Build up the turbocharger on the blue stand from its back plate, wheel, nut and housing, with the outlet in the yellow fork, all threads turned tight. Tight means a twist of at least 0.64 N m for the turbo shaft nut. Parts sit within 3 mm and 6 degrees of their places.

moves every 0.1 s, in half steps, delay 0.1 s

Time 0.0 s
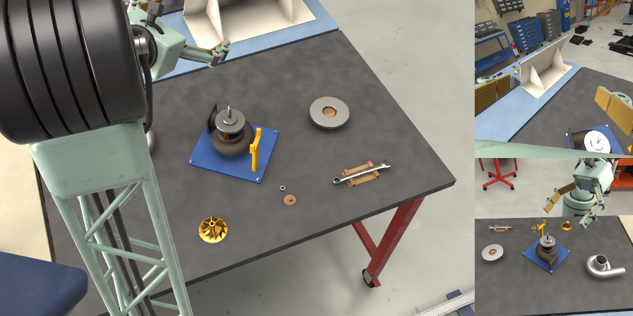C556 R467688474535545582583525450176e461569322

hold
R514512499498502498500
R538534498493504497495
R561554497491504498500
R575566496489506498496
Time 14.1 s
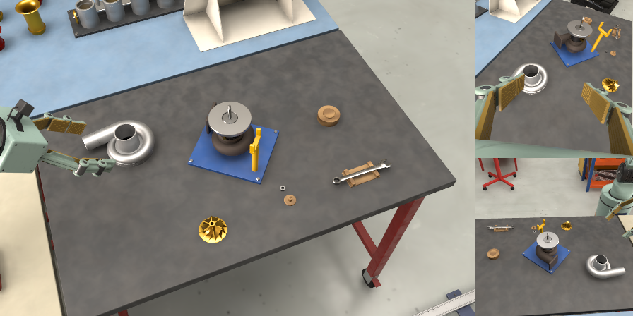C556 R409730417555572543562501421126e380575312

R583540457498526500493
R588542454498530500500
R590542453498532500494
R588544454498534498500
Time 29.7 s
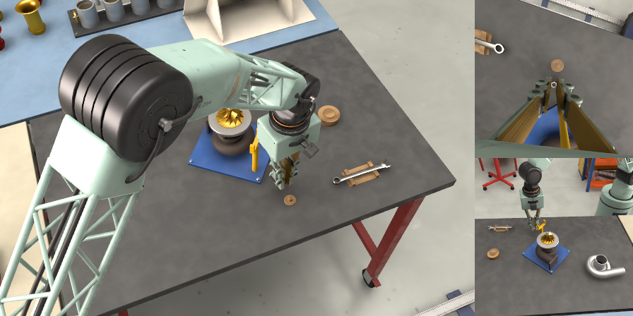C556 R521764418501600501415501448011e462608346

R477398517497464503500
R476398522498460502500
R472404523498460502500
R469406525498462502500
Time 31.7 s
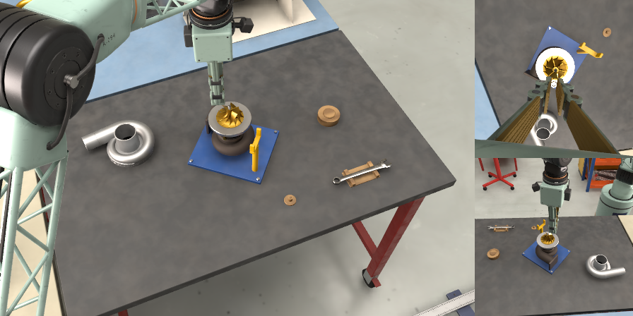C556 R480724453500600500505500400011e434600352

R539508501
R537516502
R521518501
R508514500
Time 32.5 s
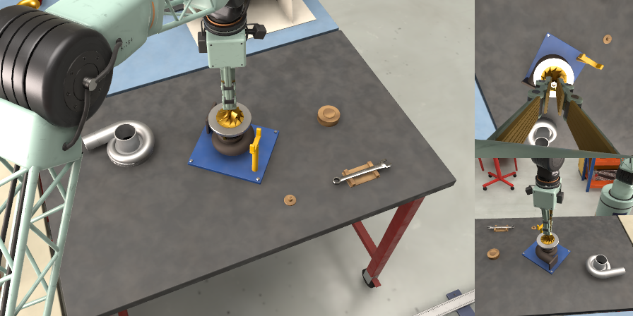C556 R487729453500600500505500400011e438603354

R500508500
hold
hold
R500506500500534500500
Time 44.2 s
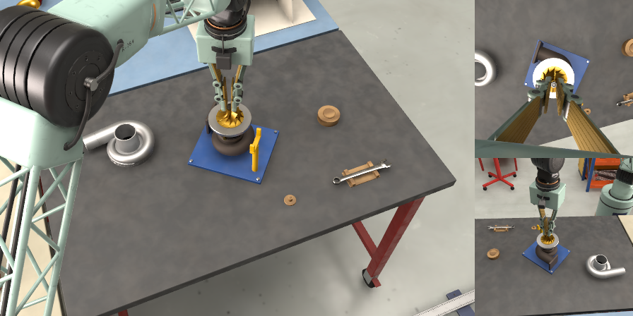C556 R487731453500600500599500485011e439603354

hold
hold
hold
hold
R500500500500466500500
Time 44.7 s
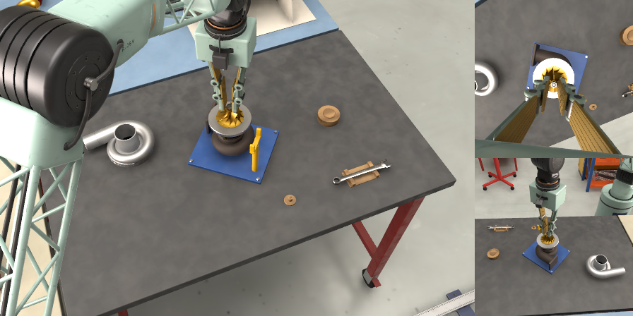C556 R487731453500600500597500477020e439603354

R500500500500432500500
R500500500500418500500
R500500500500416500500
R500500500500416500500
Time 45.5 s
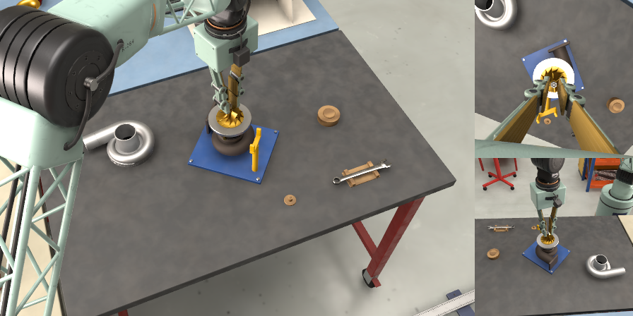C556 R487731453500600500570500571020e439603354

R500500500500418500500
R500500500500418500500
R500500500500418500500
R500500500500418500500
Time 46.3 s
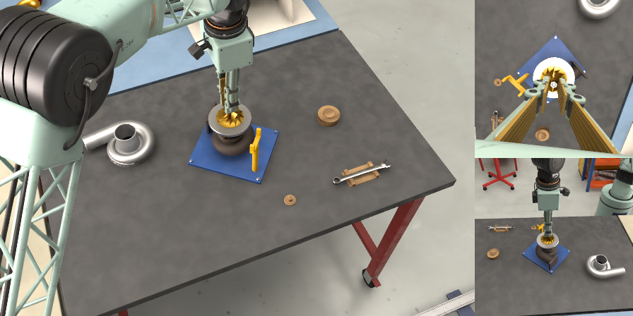C556 R487731453500600500456500590020e438603354

R500500500498418500500
R498500500500418500500
R500500500500418500500
R500500500500418500500
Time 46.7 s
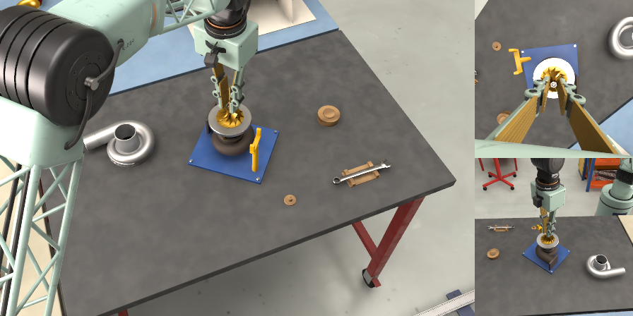C556 R487731453500600500412500547020e439603354

R500502500500418500500
R500500500500418500500
R500500500500418500500
R500500500500418500500
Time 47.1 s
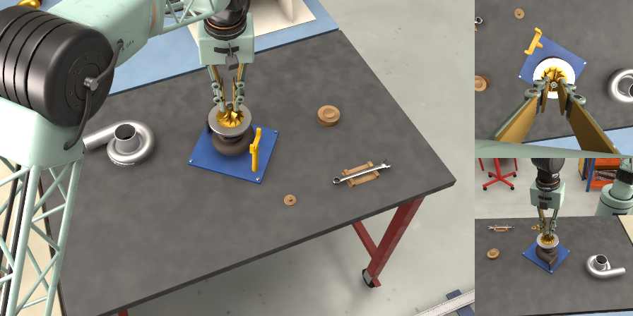C556 R487731453500600500401500487020e439603354

R500500500500418500500
R500500500500418500500
R500500500500418500500
R500500500500418500500
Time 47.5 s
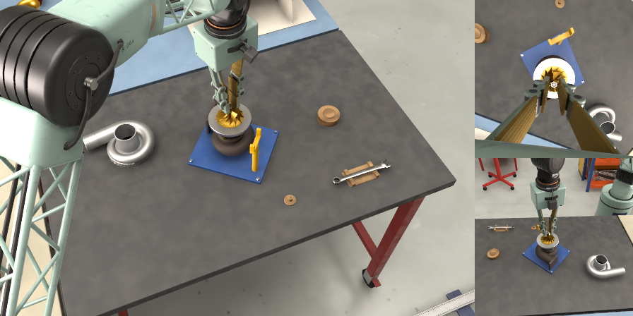C556 R487731453500600500427500432020e439603354

R500500500500418500500
R500500500500418500500
R500500500500418500500
R500500500500424500500
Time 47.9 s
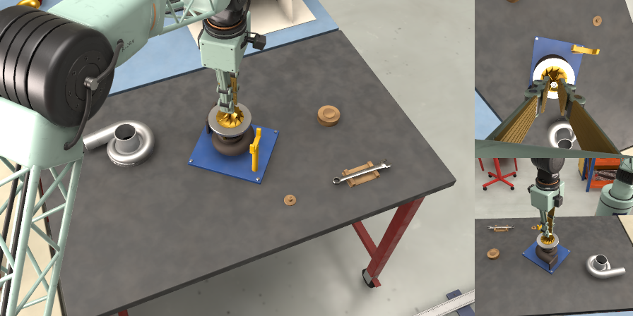C556 R487731453500600500480500402020e439603354

R500500500500436500480
R500500500500458500500
R500500500500482500500
hold
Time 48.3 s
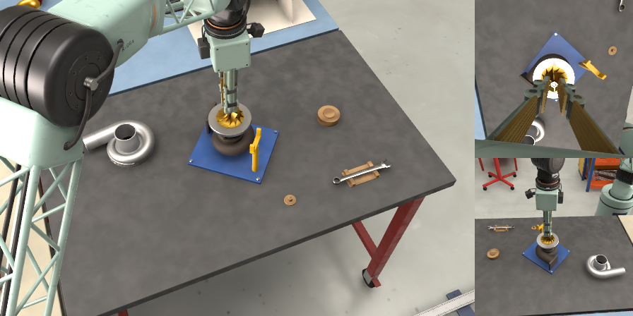C556 R487731453500600500527500404020e439603354

hold
hold
hold
R500500500500534500500
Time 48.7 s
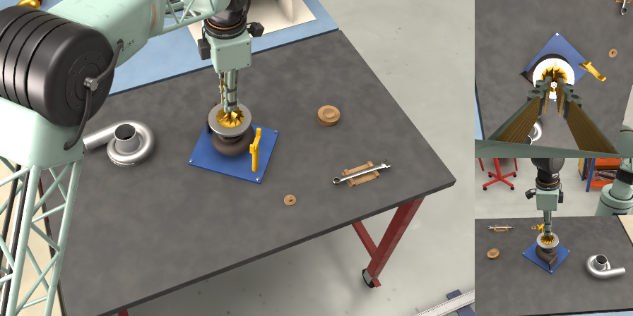C556 R487731453500600500528500404012e439603354

R500500500500568500500
R500500500500582500500
R500500500500582500500
R500500500500582500500
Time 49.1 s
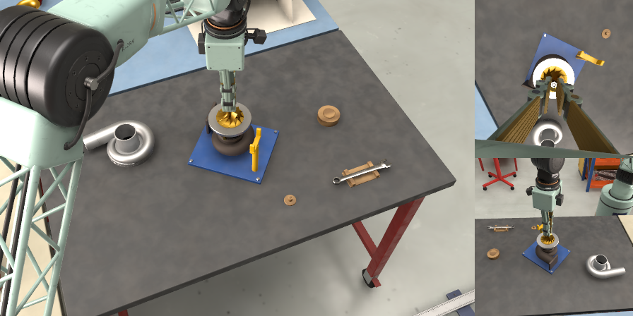C556 R487731453500600500488500401011e439603354

R500500500500582500500
R500500500500582500500
R500500500500582500500
R500500500500582500500
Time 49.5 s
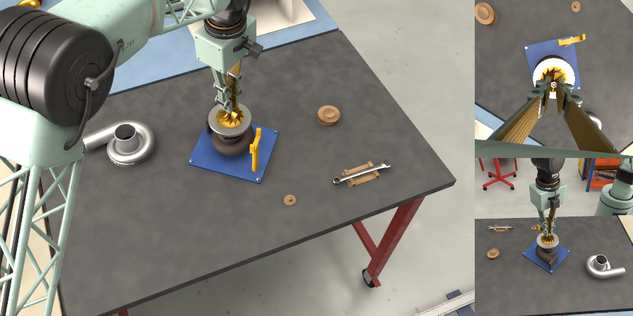C556 R487731453500600500433500426011e439603354

R500500500500584500500
R500500500500584500500
R500500500500582500500
R500500500500582500500
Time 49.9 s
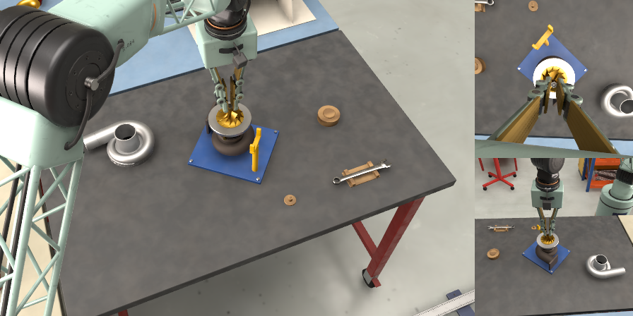C556 R487731453500600500402500480011e439603354

R500500500500582500500
R500500500500582500500
R500500500500582500500
R500500500500582500500
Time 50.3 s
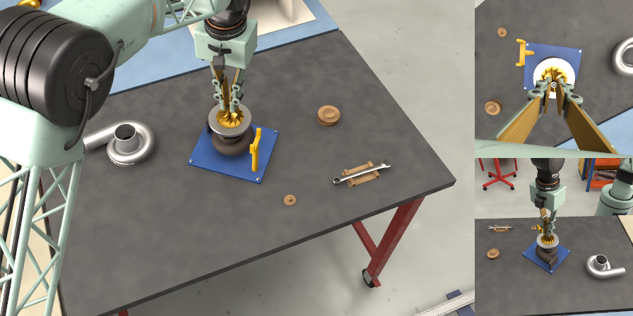C556 R487731453500600500408500540011e439603354

R500500500500582500500
R500500500500582500500
R500500500500582500500
R500500500500582500500
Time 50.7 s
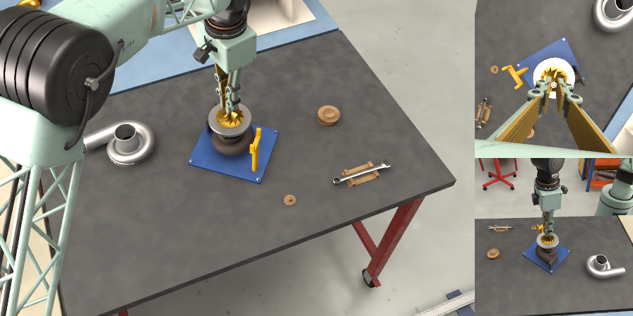C556 R487731453500600500449500586011e439603354

R500500500500582500500
R500500500500582500500
R500500500500582500500
R500500500500582500500
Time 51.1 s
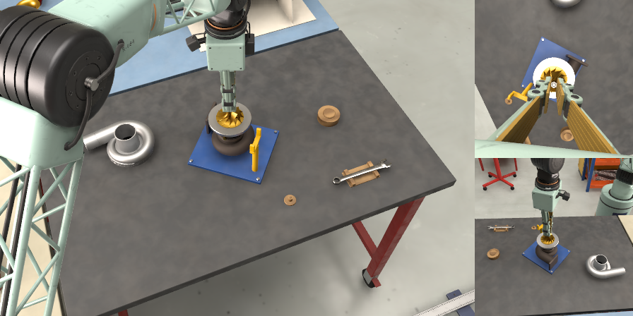C556 R487731453500600500508500600011e439603354

R500500500500582500500
R500500500500582500500
R500500500500582500500
R500500500500582500500
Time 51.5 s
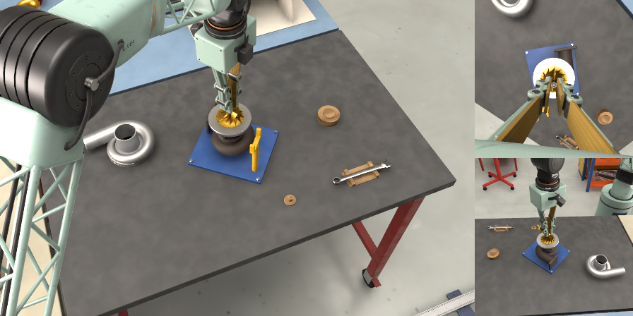C556 R487731453500600500564500576011e439603354

R500500500500582500500
R500500500500582500500
R500500500500582500500
R500500500500574500500
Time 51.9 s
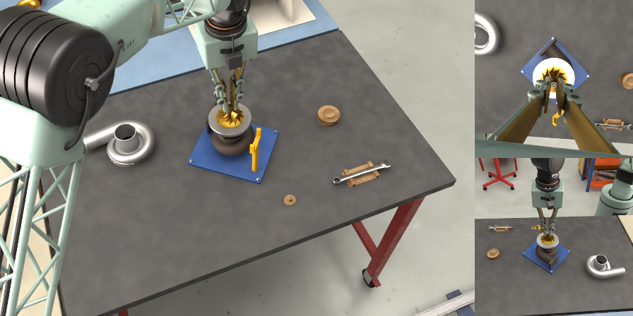C556 R487731453500600500597500525011e439603354

R500500500500562500510
R500500500500542500508
R500500500500520500500
hold
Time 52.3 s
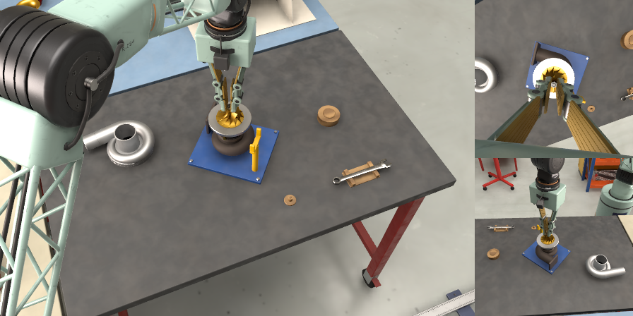C556 R487731453500600500598500479011e439603354

hold
hold
hold
R500500500500464500500
R500500500500430500500
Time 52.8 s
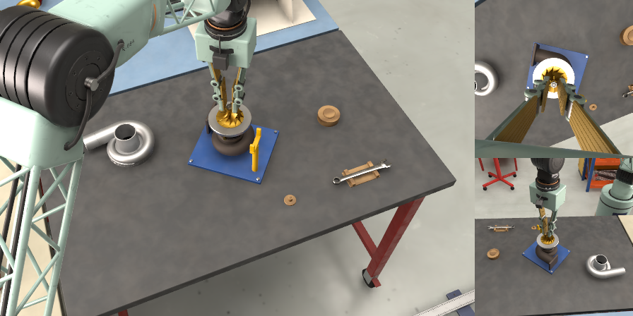C556 R487731453500600500597500477020e439603354

R500500500500418500500
R500500500500418500500
R500500500500418500500
R500500500500418500500
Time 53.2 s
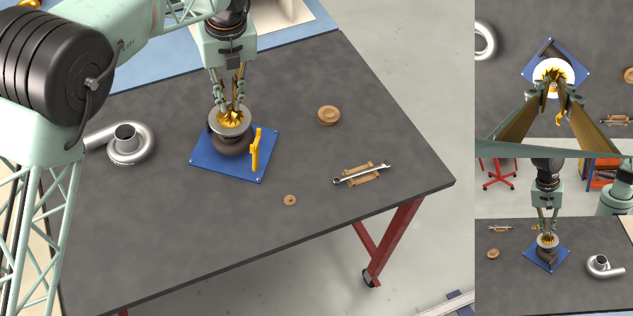C556 R487731453500600500595500532020e439603354

R500500500500418500500
R500500500500418500500
R500500500500416500500
R500500500500416500500
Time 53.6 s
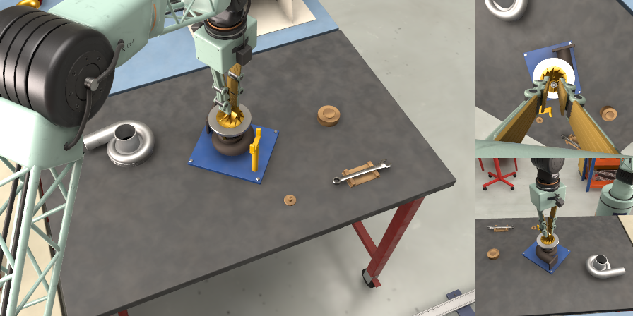C556 R487731453500600500558500581020e439603354

R500500500500418500500
R500500500500418500500
R500500500500418500500
R500500500500418500500
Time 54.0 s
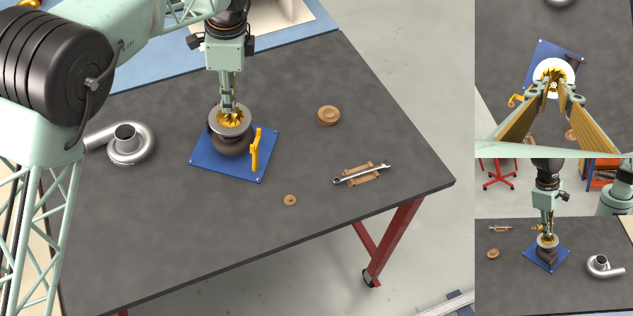C556 R487731453500600500500500600020e439603354

R500500500500418500500
R500500500500418500500
R500500500500418498500
R500500500500418498500
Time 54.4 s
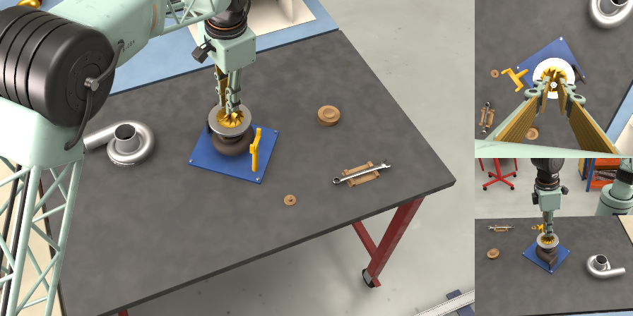C556 R487731453500600500441500581020e439603354

R500500500500418500500
R500500500500418500500
R500500500500418500500
R500500500500418500500
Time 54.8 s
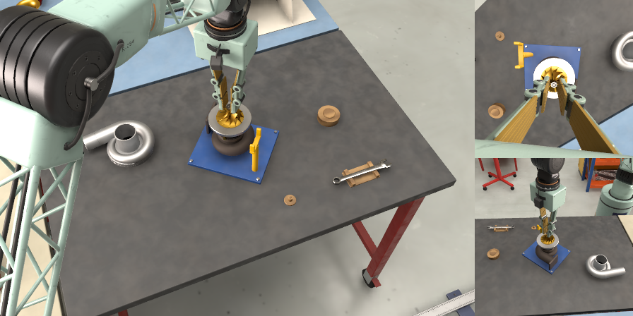C556 R487731453500600500405500532020e439603354

R502500500500418500500
R500500500500418500500
R500500500500418500500
R500500500500418500500
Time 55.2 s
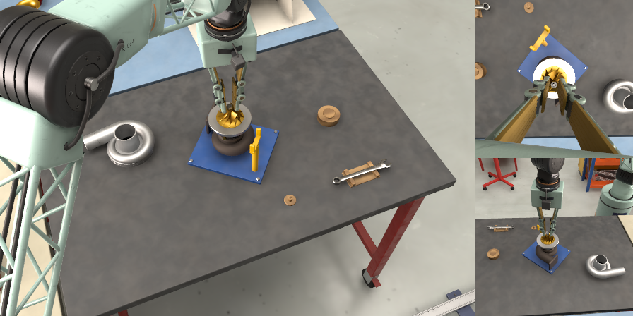C556 R487731453500600500404500471020e439603354

R500500500500418500500
R500500500500418500500
R500500500500418500500
R500500500500418500500
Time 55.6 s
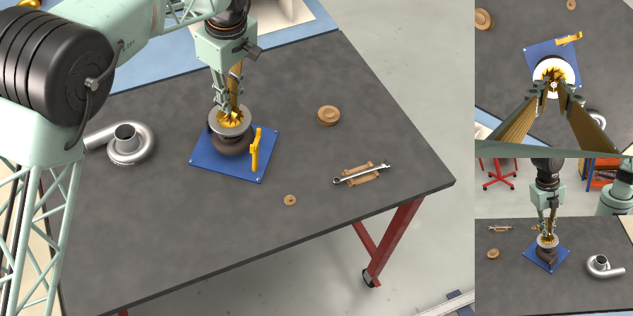C556 R487731453500600500439500421020e439603354

R500500500500418498500
R500500500500418498500
R500500500500426500500
R500500500500438500480
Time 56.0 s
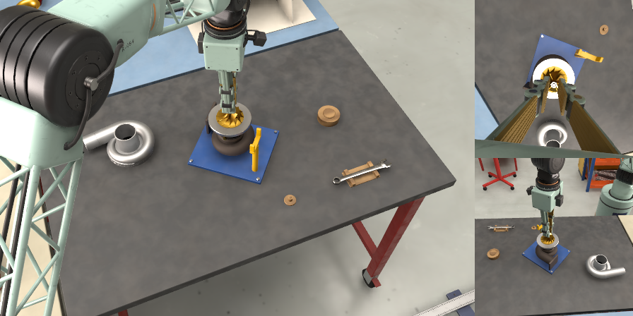C556 R487731453500600500496500400020e439603354

R500500500500458500500
R500500500500482500500
R500500500500496500500
hold
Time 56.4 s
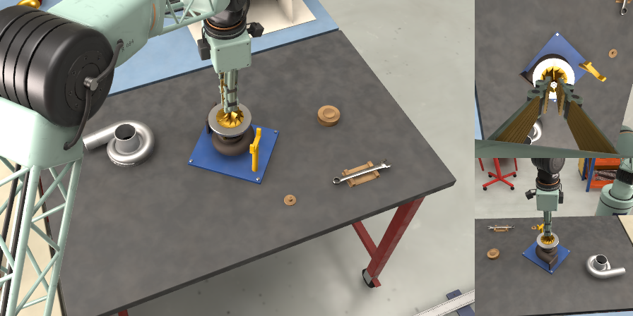C556 R487731453500600500529500404012e439603354

hold
hold
hold
R500500500500534500500
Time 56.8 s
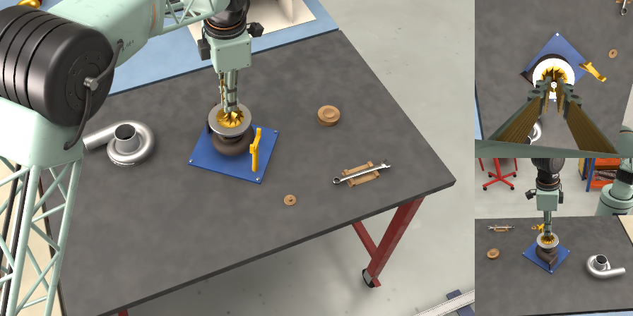C556 R487731453500600500529500404011e439603354

R500500500500568500500
R500500500500582500500
R500500500500582500500
R500500500500582500500
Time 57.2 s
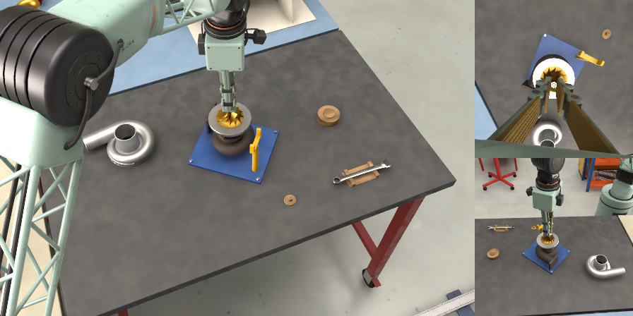C556 R487731453500600500489500401011e439603355

R500500500500584500500
R500500500500582500500
R500500500500582500500
R500500500500582500500
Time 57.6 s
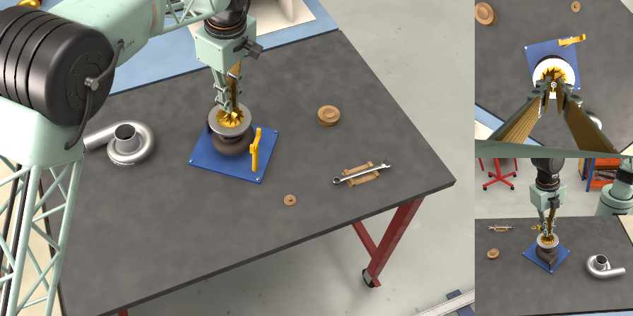C556 R487731453500600500428500431011e439603355

R500500500500582500500
R500500500500582500500
R500500500500582500500
R500500500500582500500
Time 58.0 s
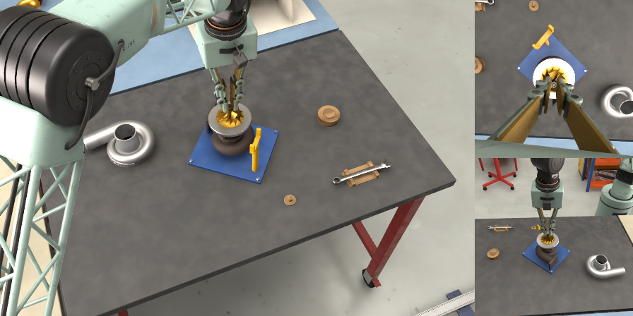C556 R487731453500600500402500479011e439603355

R500500500500582500500
R500500500500582500500
R500500500500582500500
R500500500500582500500
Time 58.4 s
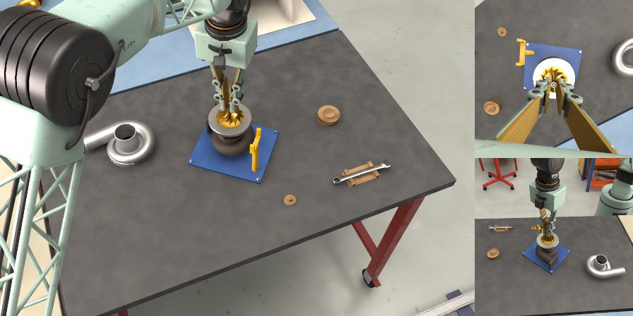C556 R487731453500600500408500539011e439603355

R500500500500582500500
R500500500500582500500
R500500500500582498500
R500500500500582500500
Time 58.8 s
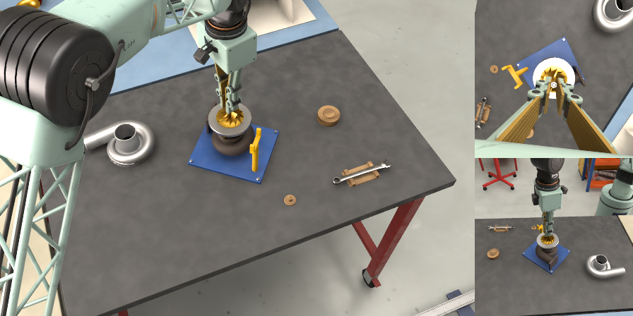C556 R487731453500600500448500585011e439603354

R500500500500582500500
R500500500500582500500
R500500500500582500500
R500500500500584500500
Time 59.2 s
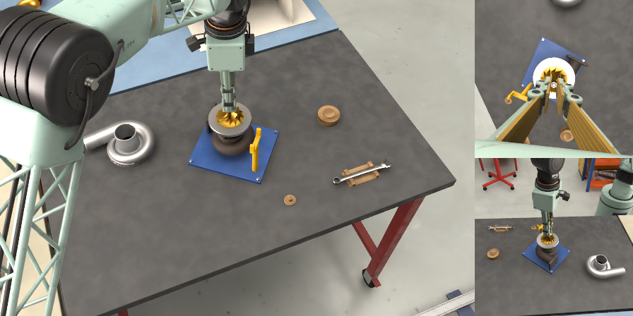C556 R487731453500600500515500599011e439603355

R500500500500582500500
R500500500500582500500
R500500500500582500500
R500500500500582500500
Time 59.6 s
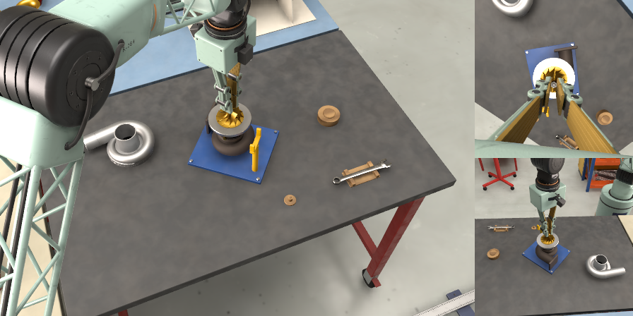C556 R487731453500600500570500571011e439603355

R500500500500582500500
R500500500500582500500
R500500500500582500500
R500500500500574500500
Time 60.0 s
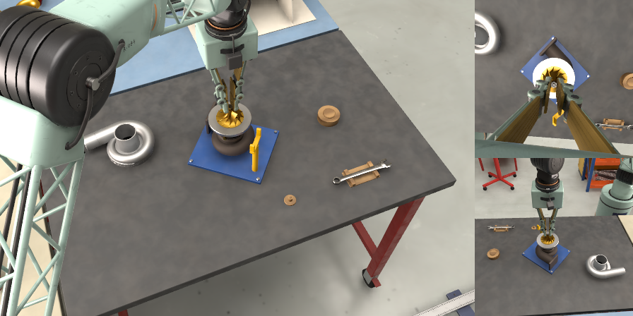C556 R487731453500600500597500525011e439603355

R500500500500562500510
R500500500500542500508
R500498500500520500500
hold
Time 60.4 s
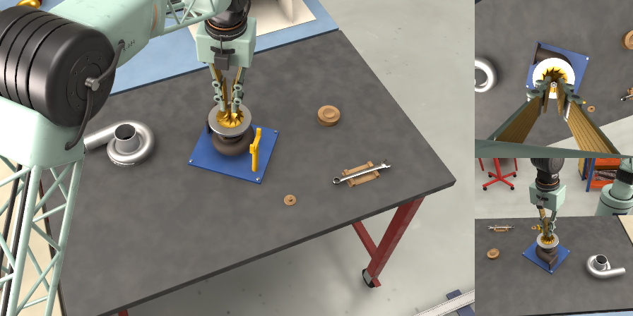C556 R487731453500600500598500479019e439603355

R500500500
hold
hold
hold
